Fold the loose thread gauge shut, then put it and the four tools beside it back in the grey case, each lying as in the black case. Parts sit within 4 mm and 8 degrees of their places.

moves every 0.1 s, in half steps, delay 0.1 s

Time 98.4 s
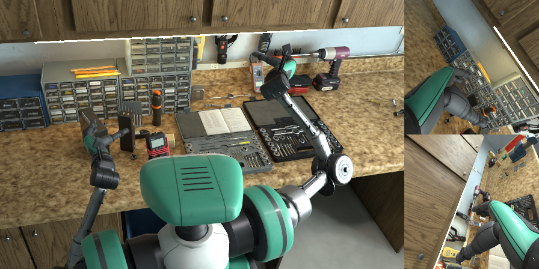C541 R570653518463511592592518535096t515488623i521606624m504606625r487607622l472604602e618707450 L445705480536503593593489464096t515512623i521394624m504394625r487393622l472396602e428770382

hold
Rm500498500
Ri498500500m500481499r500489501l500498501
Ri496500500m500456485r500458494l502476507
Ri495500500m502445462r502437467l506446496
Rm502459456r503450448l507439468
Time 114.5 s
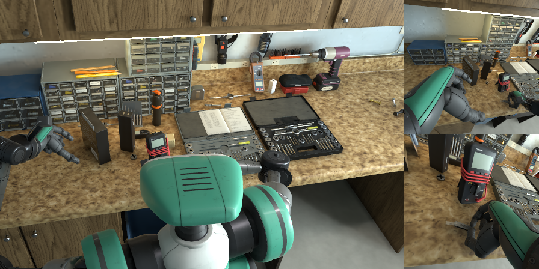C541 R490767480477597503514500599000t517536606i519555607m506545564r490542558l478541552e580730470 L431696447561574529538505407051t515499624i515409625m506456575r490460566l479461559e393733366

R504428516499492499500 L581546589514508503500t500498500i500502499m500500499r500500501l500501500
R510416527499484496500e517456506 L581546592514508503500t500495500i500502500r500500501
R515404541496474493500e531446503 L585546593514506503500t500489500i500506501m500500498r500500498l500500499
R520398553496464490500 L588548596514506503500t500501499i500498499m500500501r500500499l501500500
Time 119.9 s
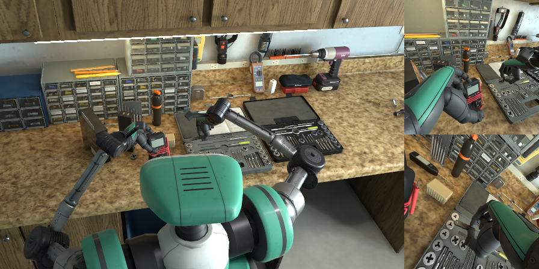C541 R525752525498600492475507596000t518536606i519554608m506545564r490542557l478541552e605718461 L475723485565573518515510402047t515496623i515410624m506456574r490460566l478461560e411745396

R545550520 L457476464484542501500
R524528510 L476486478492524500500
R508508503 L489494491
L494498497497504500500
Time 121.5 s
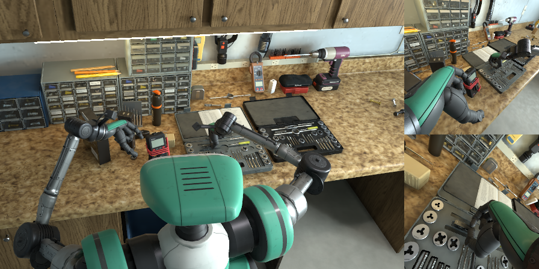C541 R534765530500600498486502599000t518536606i519554608m506545564r490542557l478541552e608721459 L468720478567574493490500401047t515496623i515410624m506456574r490460566l478461560e409741397

R500510500
R501510499
R500510500
R500506500
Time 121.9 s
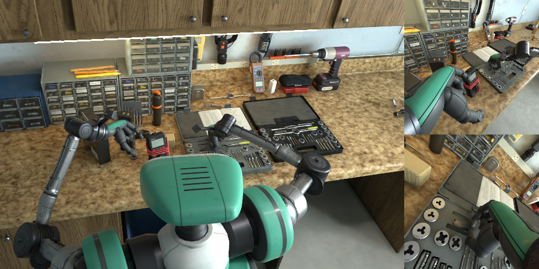C541 R534767530500600498486502599000t518536606i519554608m506545564r490542557l478541552e608721459 L468720478567574493490500401047t515496623i515410624m506456574r490460566l478461560e409741397

R500498500
Rt500503499
hold
hold
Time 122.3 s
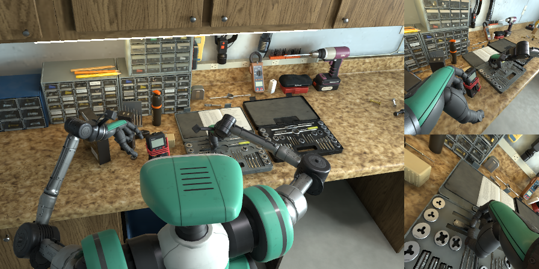C541 R534767530500600498486502599000t518535606i519554608m506545564r490542557l478541552e608721459 L468720478567574493490500401047t515496623i515410624m506456574r490460566l478461560e409741397

hold
hold
Rt500502499i500498499
Rt500501500i500499500
Rt500499500i500501500
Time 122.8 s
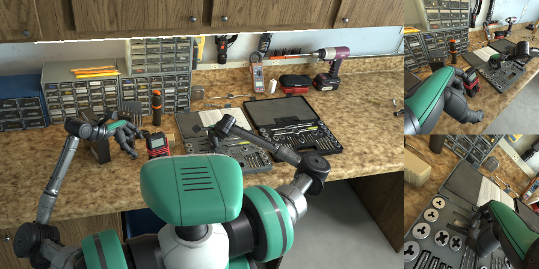C541 R534767530500600498486502599000t517535606i519554608m506545564r490542557l478541552e608721459 L468720478567574493490500401047t515496623i515410624m506456574r490460566l478461560e409741397

Rt500498500i500502500
Rt500497500i500503500
Rt500497500i500503500
Rt500496500i500503500
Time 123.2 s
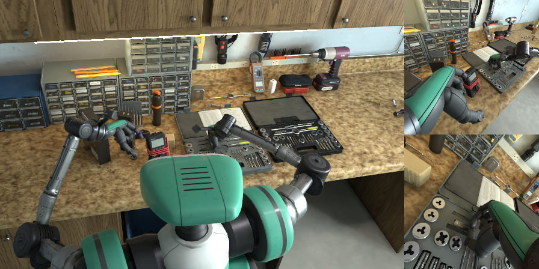C541 R534767530500600498486502599002t517533606i519556608m506545564r490542557l478541552e608721459 L468720478567574493490500401047t515496623i515410624m506456574r490460566l478461560e409741397

hold
R500496500t500499500i499504500m500499504r500498502l500499502
R500490500t500502501m500499506r500499504l500500503
R500480500m500500506l500500504
